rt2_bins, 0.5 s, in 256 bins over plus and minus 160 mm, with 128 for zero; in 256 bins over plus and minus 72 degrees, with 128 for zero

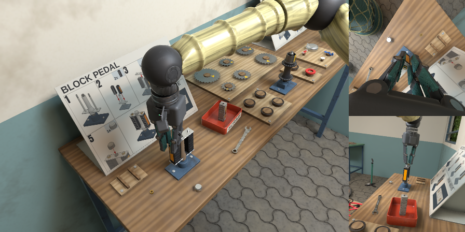R 740 -137 151, 0 0 -100, 100 -1 0, 16. Camera 525 294 667, 31 -68 -66, -93 -37 -6

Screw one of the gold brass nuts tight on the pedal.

0 117 121 126 129 128 223 217
